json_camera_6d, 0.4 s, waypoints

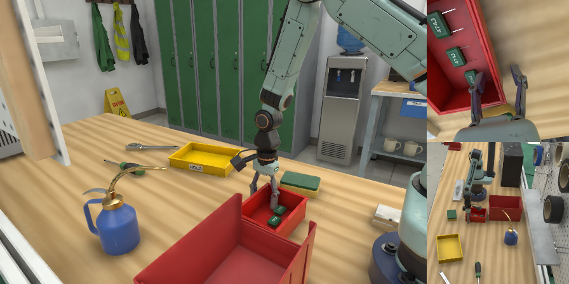R 122 138 639, 1 94 35, -75 -22 63, 44. Camera 402, -5 -92 -38
{"arm": {"position": [0.122, 0.138, 0.639], "rotation": [-0.664, 0.269, -0.697, -0.747, -0.225, 0.625], "gripper": 0.044}}

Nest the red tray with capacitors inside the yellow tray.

{"arm": {"position": [0.130, 0.141, 0.630], "rotation": [-0.664, 0.269, -0.697, -0.747, -0.225, 0.625], "gripper": 0.044}}
